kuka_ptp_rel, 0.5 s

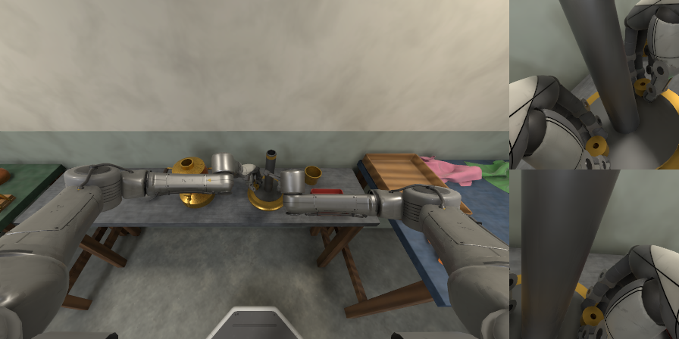R joints 50 42 -81 109 16 -80 124, 637 -115 54, 14 23 -96, 86 -51 0, 16, tips 16 35 134, 25 66 136, 7 69 136, -11 59 131. L joints 59 38 -83 98 40 -38 64, 637 -5 54, -14 -22 -97, -85 52 0, 17, tips 16 -35 134, 26 -68 136, 7 -68 136, -11 -60 131. Torso joints 704. Base. Head 0 46. Camera 139 1 684, 69 0 -72, 0 -100 0

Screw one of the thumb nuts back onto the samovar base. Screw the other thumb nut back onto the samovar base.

R: PTP_REL {A1 -0.93, A2 -5.86, A3 3.04, A4 -3.09, A5 1.47, A6 -12.82, A7 9.46}
R: GRIP(0.6)
R: SET_thumb({thumb_x 0.0, thumb_y -0.1, thumb_z 0.1})
L: PTP_REL {A1 10.22, A2 -0.08, A3 -10.22, A4 -4.16, A5 24.72, A6 12.26, A7 -25.16}
L: GRIP(1.7)
L: SET_thumb({thumb_x 0.0, thumb_y -0.9, thumb_z 0.2})
